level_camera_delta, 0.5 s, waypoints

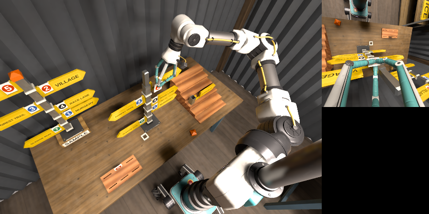R 11 644 542, -30 93 -23, -94 -33 -9, 0, tips 0 -5 199, 5 2 199, -8 5 199. Base. Camera 1104, 3 84 53, 100 -3 0

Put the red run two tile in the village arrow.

R484464557499500501504t500510496i486492494m516491494 B500500500
